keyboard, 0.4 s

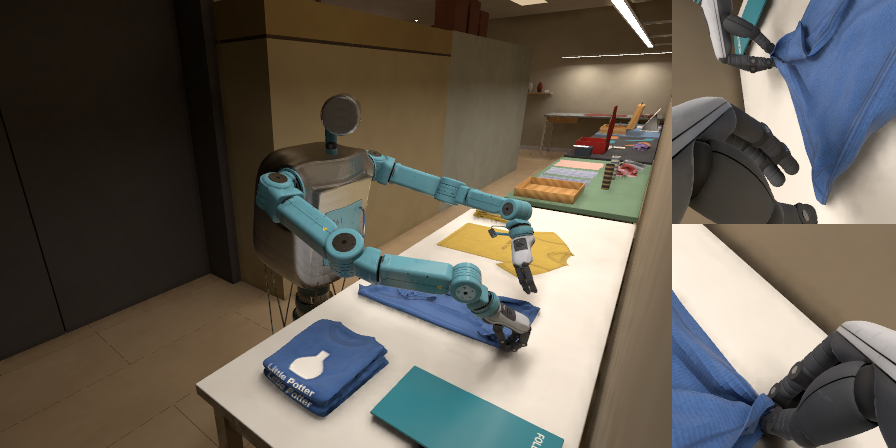R 403 592 771, 11 97 22, 94 -3 -34, 0, tips 14 40 125, 22 50 126, 6 45 124. L 543 545 972, 36 91 -18, 44 0 90, 28, tips 15 -25 125, 21 -68 126, 4 -69 125. Base. Camera 1413, 0 34 94, 100 1 0

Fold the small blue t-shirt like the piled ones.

R> a1 L> a2 f1 k1 e3 l1 x1
